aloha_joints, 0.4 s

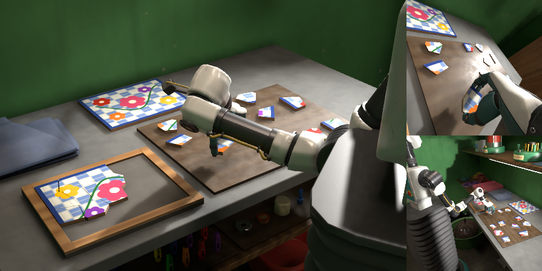R joints 18 -3 83 -41 -97 81, 459 -318 915, -1 -2 -100, 6 -100 2, 62, tips 15 7 125, 23 85 125, 6 83 125, -10 42 56, -22 42 51. Torso joints 454. Base. Camera -1 758 1599, 37 -79 -49, -91 -42 -1
[0.320, -0.053, 1.447, -0.721, -1.699, 1.407, 0.65, 0.015, 0.007, 0.125, 0.023, 0.085, 0.125, 0.006, 0.083, 0.125, -0.010, 0.042, 0.056, -0.022, 0.042, 0.051, 0.454, 0.000, 0.000, 0.000]

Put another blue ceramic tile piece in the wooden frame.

[0.475, -0.131, 1.197, -0.746, -1.358, 1.133, 0.49, 0.015, 0.016, 0.125, 0.023, 0.080, 0.125, 0.006, 0.079, 0.124, -0.010, 0.043, 0.056, -0.021, 0.041, 0.051, 0.454, 0.000, 0.000, 0.000]
